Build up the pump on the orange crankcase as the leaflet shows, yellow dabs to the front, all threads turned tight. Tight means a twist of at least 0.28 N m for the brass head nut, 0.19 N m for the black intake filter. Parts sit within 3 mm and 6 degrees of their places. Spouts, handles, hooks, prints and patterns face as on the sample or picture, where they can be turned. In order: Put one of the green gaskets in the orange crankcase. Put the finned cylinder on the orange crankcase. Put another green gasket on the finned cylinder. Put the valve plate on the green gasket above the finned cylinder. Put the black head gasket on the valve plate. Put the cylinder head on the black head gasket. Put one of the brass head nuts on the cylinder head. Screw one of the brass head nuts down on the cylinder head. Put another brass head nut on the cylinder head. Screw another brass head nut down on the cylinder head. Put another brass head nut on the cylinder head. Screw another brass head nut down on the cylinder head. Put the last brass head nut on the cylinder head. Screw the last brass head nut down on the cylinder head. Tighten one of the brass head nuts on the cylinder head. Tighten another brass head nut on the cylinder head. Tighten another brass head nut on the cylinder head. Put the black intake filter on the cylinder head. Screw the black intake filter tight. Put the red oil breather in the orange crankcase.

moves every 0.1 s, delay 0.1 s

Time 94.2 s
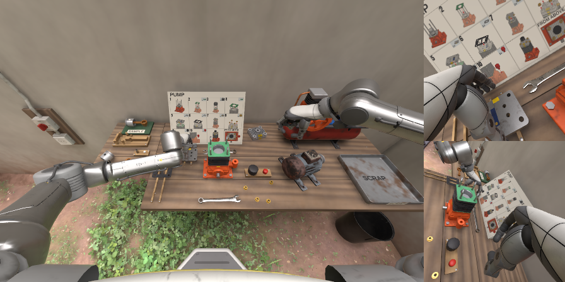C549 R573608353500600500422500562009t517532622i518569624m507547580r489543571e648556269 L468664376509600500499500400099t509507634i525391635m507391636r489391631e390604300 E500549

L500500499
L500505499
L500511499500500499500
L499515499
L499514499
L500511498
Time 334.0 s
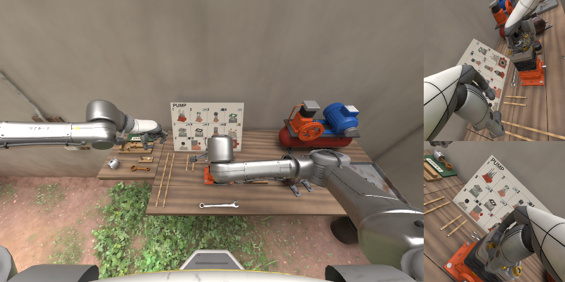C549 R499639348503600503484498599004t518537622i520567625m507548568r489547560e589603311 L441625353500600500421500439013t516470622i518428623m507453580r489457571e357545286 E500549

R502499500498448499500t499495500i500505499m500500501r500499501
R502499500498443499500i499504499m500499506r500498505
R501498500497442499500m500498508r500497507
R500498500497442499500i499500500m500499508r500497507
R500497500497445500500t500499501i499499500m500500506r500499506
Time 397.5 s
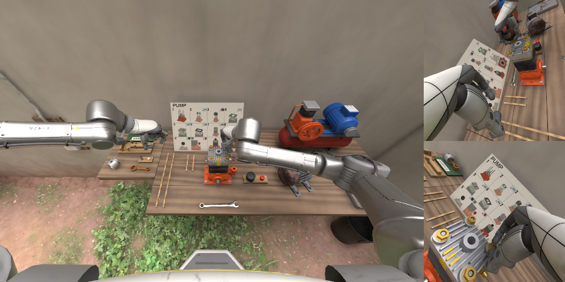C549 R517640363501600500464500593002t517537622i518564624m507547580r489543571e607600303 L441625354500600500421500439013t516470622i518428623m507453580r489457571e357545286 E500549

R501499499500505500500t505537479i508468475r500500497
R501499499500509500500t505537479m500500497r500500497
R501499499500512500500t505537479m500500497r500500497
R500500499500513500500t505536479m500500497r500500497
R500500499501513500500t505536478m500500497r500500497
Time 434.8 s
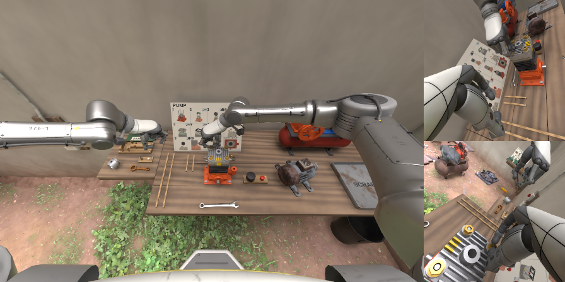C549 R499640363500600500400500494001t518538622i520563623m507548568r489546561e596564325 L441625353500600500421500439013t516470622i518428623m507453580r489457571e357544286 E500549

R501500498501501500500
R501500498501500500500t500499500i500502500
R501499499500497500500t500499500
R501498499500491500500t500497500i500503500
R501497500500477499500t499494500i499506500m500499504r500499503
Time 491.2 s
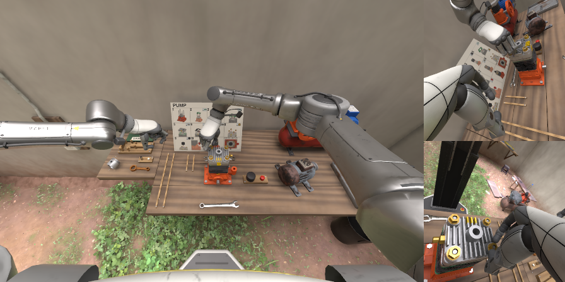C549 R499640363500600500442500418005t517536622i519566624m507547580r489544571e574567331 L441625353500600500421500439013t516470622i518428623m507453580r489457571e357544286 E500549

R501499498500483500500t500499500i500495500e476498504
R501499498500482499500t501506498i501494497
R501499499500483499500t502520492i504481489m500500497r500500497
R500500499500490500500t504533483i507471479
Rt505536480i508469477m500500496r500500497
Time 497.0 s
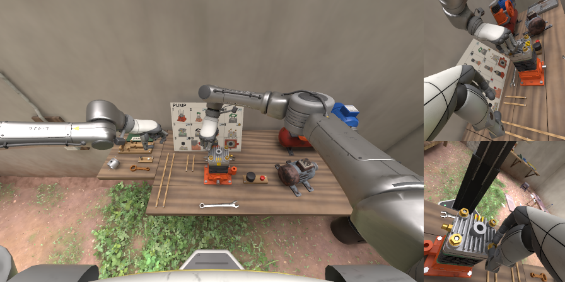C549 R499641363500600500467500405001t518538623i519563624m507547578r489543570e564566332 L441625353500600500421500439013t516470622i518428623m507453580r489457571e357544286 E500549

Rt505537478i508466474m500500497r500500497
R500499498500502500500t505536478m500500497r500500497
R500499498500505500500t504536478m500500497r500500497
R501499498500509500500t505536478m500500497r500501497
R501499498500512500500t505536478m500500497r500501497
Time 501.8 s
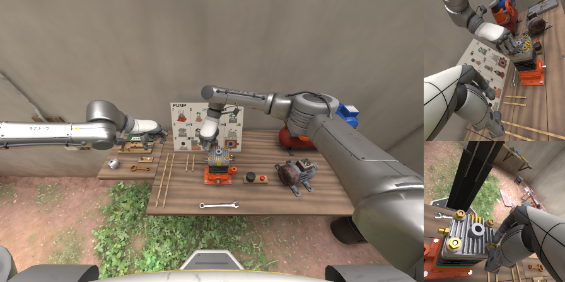C549 R498641363500600500459500409002t518538622i519564624m507547579r489543571e567567332 L441625353500600500421500439013t516470622i518428623m507453580r489457571e357545286 E500549

Rt505535480m500500497r500500497
Rt505535480i508468476m500500497r500500497
Rt505535480m500500497r500500497
R500500498500503500500t505535480m500500497r500500497
R500500498500507500500t505535480m500500497r500501497
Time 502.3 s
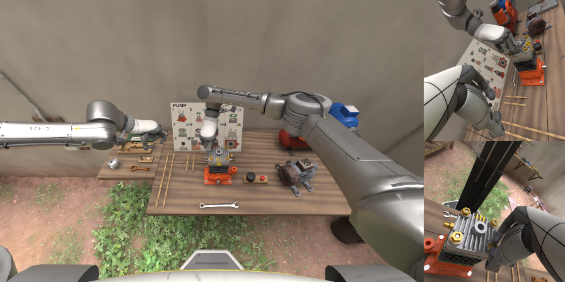C549 R499641363500600500469500405000t518539622i519564623m507547574r489543566e564567332 L441625353500600500421500439013t516470622i518428623m507453580r489457571e357545286 E500549

R501500498500511500500t505535479i508467475m500500497r500501497e508499499
R501500498500513500500t505535479m500500497r500501497
R501500498500514500500t505535479m500501497r500501498
R501500498500514500500t504535479
R501500498500514501500t505535479r500502499
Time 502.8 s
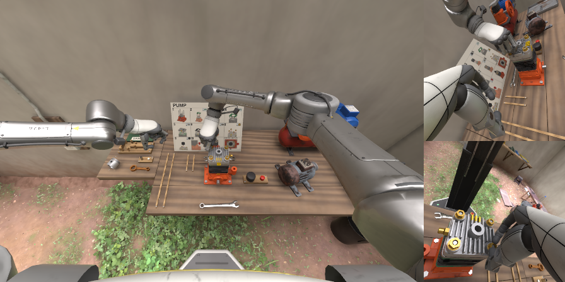C549 R499640363501600500453500412000t518539622i519564623m507548569r489545561e569567332 L441625353500600500421500439013t516470622i518428623m507453580r489457571e357544286 E500549

R501500498500515501500t505535479
R501500498500515500500t505535479
R501501498500515500500t505535479
R502501498500515500500t505536479e512500498
R502501497500515501500t505536479i507467476
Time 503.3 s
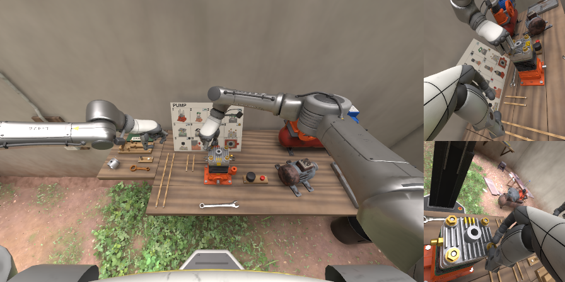C549 R498640363501600500434501425001t518539622i519564623m507548568r489547560e576567330 L441625353500600500421500439013t516470622i518428623m507453580r489457571e357544285 E500549

R502501497500515500500t505536478
R503501497500515500500t505536478
R503501497500515500500t505536477
R503501496500515500500t505536477e514498496
R503502496500515500500t505536478e512497497
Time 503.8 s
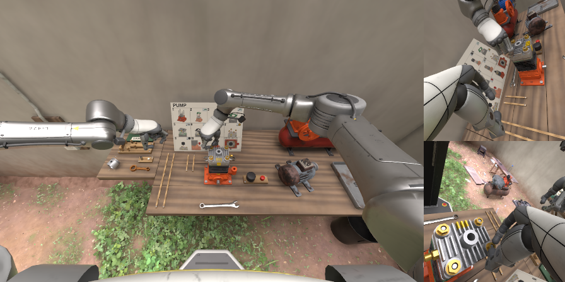C549 R498640364501600500418501443001t518539623i519564623m507548568r489547560e583566329 L441625353500600500421500439013t516470622i518428623m507453580r489457571e357544285 E500549

R503502495500515500500t505536478
R503502495500512501500t505536478
Rt505536478
R502502494499502500500t505535478
Rt505535477i508468477
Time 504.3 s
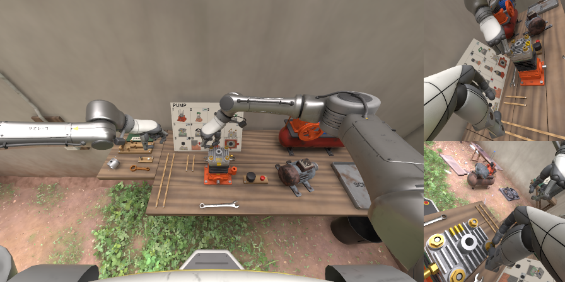C549 R499640364500600501408500460000t518539623i519563623m507548568r489547560e589564327 L441625353500600500421500439013t516470622i518428623m507453580r489457571e357544285 E500549

Rt505535477
Rt502520491i503482491
Rt500501500i500499500
R503502494t500499500i499500500
R503502494500499500500i496501500
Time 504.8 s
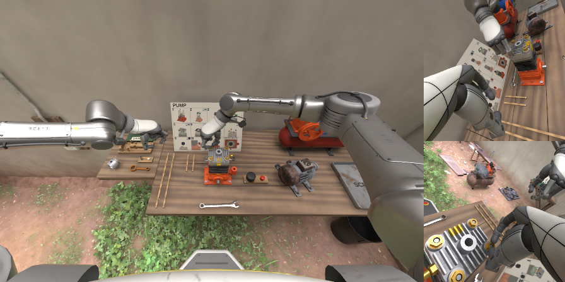C549 R498640364500600500408500461001t518538623i523563623m507548568r489547560e589564327 L441625353500600500421500439013t516470622i518428623m507453580r489457571e357544285 E500549

R502502497500497500500t500500499i499502500
R501500499500495500500t500499500
R501499500500486500500t499495500i499505500m500500501
R501499499500474500500t499493500i499507500m500499506r500498505
R500500499500473500500r500497507
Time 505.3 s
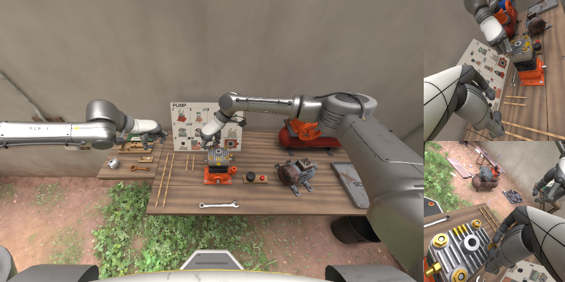C549 R499640363500600500412500452005t517536623i519567623m507548568r489547560e586565328 L441625353500600500421500439013t516470622i518428623m507453580r489457571e356544286 E500549

R500499498500484500500t500498499i500502500m499500507r500497507
Ri500498501m499500506r500499506
Rt500501500m500500505
Rm500500503
Rm500500502r500500501
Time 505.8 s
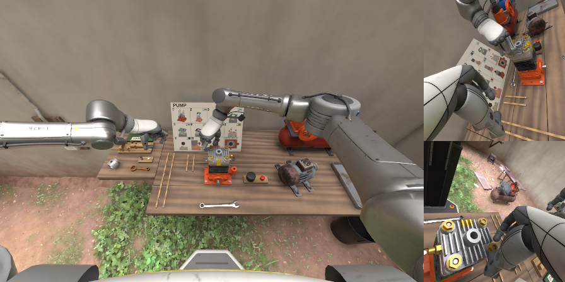C549 R499640363500600500427500432011t516531622i518570624m507547578r489543570e580567330 L441625353500600500421500439013t516470622i518428623m507453580r489457571e357544286 E500549

R500499499500498500500t500501500i500498500r500500501
R500499499500492500500t501505500i501494500e486497504
R500499499500486500500
R501500499500482500500t501505500i501494500
R501500499500481500500t501505500i500499499
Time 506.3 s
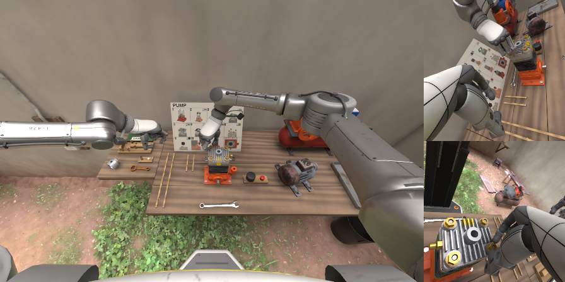C549 R498640363500600500434500425005t517535622i519566624m507547580r489544571e576566331 L441625353500600500421500439013t516470622i518428623m507453580r489457571e357544286 E500549

R501500499500481499500t501507498i501492496r500500499
R500500499500481499500t502520491i504479487m500500497r500500497
R500500498500481499500t504532482i507468477
R501499499500483500500t504534481i508467475m500500496r500500497
R501499499500489500500t504535481m500500497r500500497
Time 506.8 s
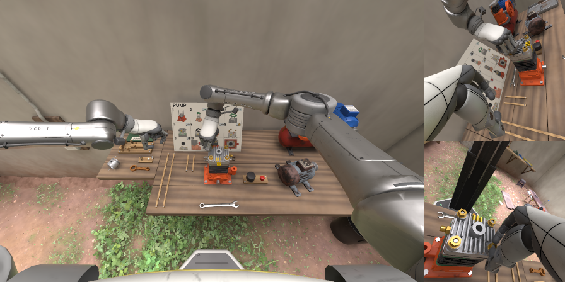C549 R498641363500600500463500407001t518538622i519563623m507547578r489544569e566567332 L441625353500600500421500439013t516470622i518428623m507453580r489457571e357544286 E500549

Rt504535481m500500497r500500497
Rt504534480m500500497r500500497
R500500498500501500500t504534480i508466474m500500497r500501497
R500500498500505500500t504534480m500500497r500501497
R500500498500509500500t504534480m500500497r500501497
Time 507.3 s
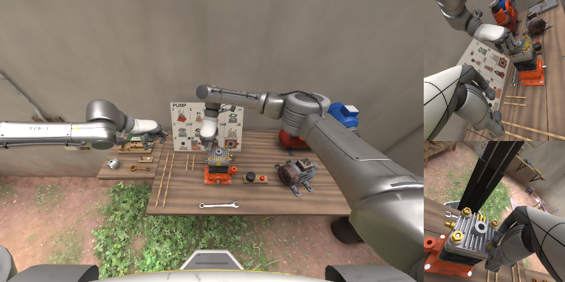C549 R499640363501600500471500404000t518539622i519564623m507547573r489544564e563567332 L441625353500600500421500439013t516470622i518428623m507453580r489457571e357544286 E500549

R500500498500512500500t504534480m500500497e508499499
R501500498500513501500t504534480m500501497r500501498
R501500498500514501500t504534480i507466475
R501500498500514500500t504534480r500502499
R501500499500514500500t504534480
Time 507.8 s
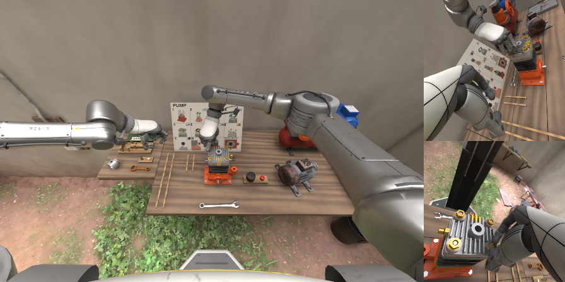C549 R498641363500600500453500412001t518539622i520564623m507548568r489546561e569567332 L441625353500600500421500439013t516470622i518428623m507453580r489457571e357545286 E500549

R501500499500514500500t504534480
R501500498500515501500t504534479
R501500498500515501500t504535479e514499498
R501501499500515500500t504535479
R500501499500515500500t504535479
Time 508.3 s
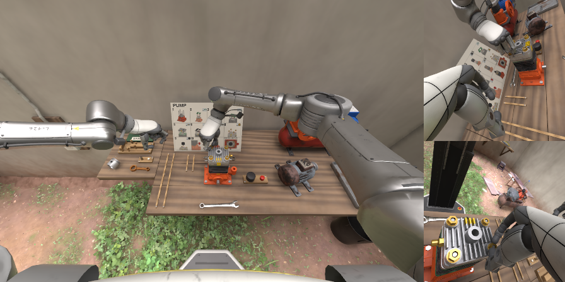C549 R499640363500600500434500425001t518539622i520564624m507548568r489547560e576567331 L441625353500600500421500439013t516470622i518428623m507453580r489457571e356545286 E500549

R500501499500516500500t504535479
R500501499500516501500t504535479
R500501499500515501500t504535478
R500501500500515500500t504535478
R500501500500515500500t505535478
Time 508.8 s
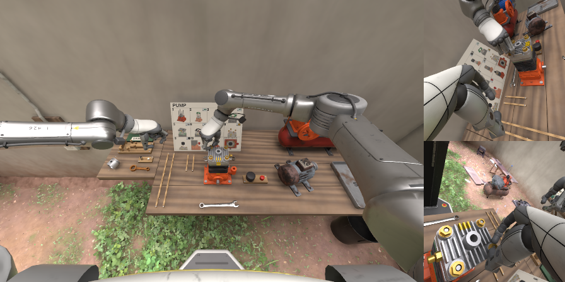C549 R499640363500600500418500443002t518538623i520564624m507548568r489547560e583566329 L441625354500600500421500439013t516470622i518428623m507453580r489457571e356544286 E500549

R499501500501514500500t505536478
R499501501501510501500t505535478
Rt505535478
Rt505535478
Rt505535478
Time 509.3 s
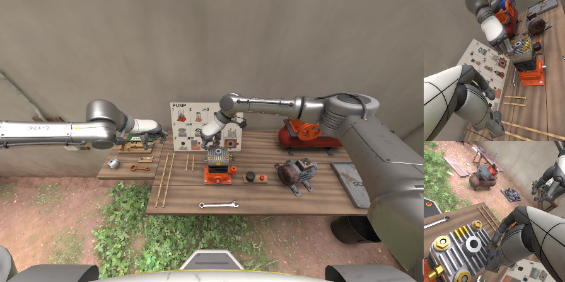C549 R499640363500600500409500459001t518539623i520564624m507548568r489547560e588565328 L441625354500600500421500439013t516470622i518428623m507453580r489457571e356545287 E500549

Rt503528485i504473483
Rt501510496i501490495
Rt500499500i500501500
R499501503500500500500
R499500503500499500500t500499500i500502500
R500498500500496500500t500499500e493497503
R501497498500491500500t500498500i500503500
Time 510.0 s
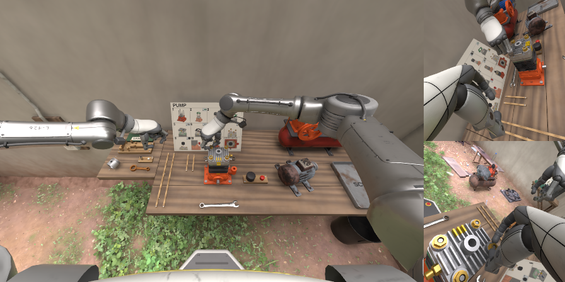C549 R499641364500600500409500458004t517536623i520566624m507548568r489547560e588565328 L441625354500600500421500439013t516470622i518428623m507453580r489457571e357544286 E500549

R501497498501480500500t499494499i499505500m500499504r500499503
R501499499500471500500t499494499i498505500m500499507r500497506
R500500499500477500500t499497500i498502500m500498508r500497507
Ri499499500m500500507r500498507
R501499498500498499500t500501500m500500505r500499505
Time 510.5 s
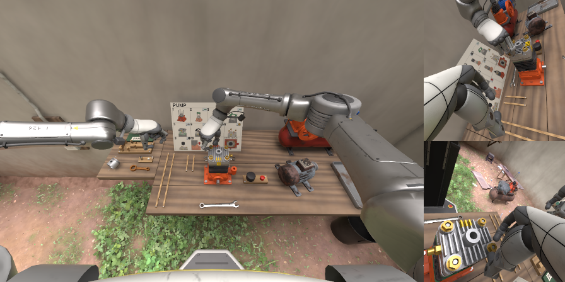C549 R498640363500600500427500432012t516530622i518571624m507547575r489544566e579566330 L441625353500600500421500439013t516470622i518428623m507453580r489457571e357544286 E500549

hold
R502499498
Rr500500501
hold
R501500499500496500500t500503500i500496500m500500501
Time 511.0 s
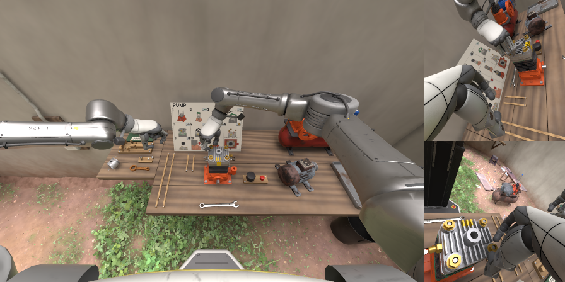C549 R499640363501600500428500430011t516531622i518570624m507547579r489543571e579566330 L441625353500600500421500439013t516470622i518428623m507453580r489457571e357544286 E500549

R501500499500490500500t501505500i501495500
R501499499500485500500i501495500
R500499499500482500500t501505500i501495500e477499503
R500499499500482500500t501505500i499500500
R500499499500482500500t501506498i501493497m500501500
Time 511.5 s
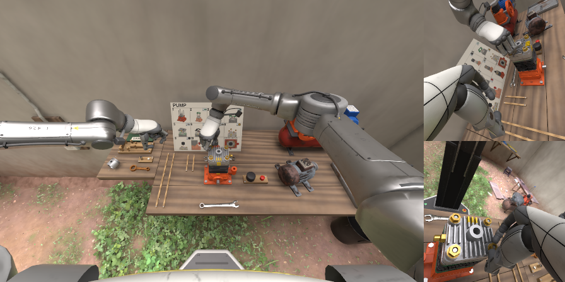C549 R499640363500600500445500416003t517536622i519565624m507546580r489543571e573567331 L441625353500600500421500439013t516470622i518428623m507453580r489457571e357544286 E500549

R501500499500482500500t502520491i504480488m500500497r500501497
R501500498500482500500t504531483i507469478r500500497
R501500499501486500500t504534481i508467475m500500496r500500497
Rt504532483i507469478m500500497r500500497
Rt504534481i508466475m500500497r500500497
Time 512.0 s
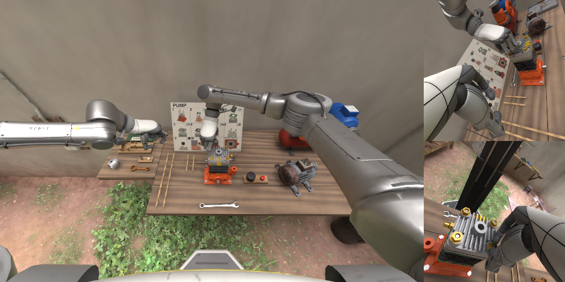C549 R499640364500600500470500405000t518539622i519564623m507547576r489543568e564567332 L441625353500600500421500439013t516470622i518428623m507453580r489457571e357544286 E500549

R500500498500501500500t504534480m500500497r500500497
R500500498500503500500t504534480m500500497r500501497
R500500498500507500500t504534480m500500497r500501497
R500500498500510500500t504534480m500500497r500501497e505499500
R501500498500513500500t504534480m500500497
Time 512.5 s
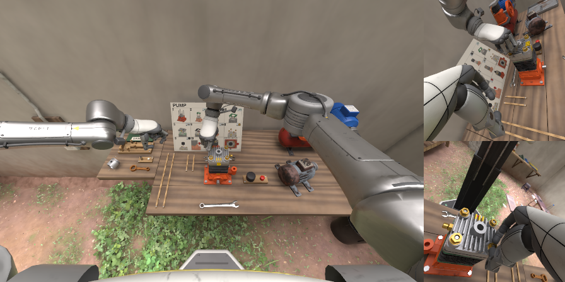C549 R498640363500600500464500407000t518539622i519564623m507547572r489545563e565567332 L441625353500600500421500439013t516470622i518428623m507453580r489457571e357544286 E500549

R501500498500514500500t504534480m500501497r500501498
R501500499500514500500t504534480
R501500499500514501500t504534480m500501499r500501499
R501500499500515501500t504534480m500501499
R501500498500515500500t504534480
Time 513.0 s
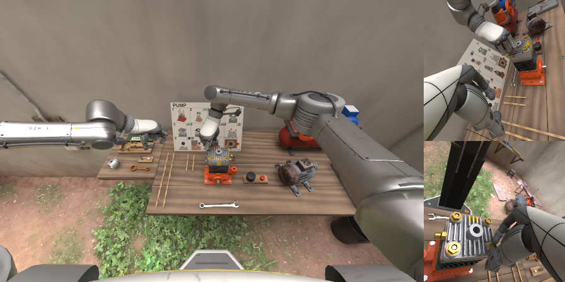C549 R498640364500600500444500417001t518539622i520564623m507548568r489546560e571566332 L441625353500600500421500439013t516470622i518428623m507453580r489457571e357544286 E500549

R502500498500515500500t504535479
R502500498500515500500t504535479e512500498
R502501498500515500500t504535479
R502501497500515500500t504535479
R503501497500515501500t504535478
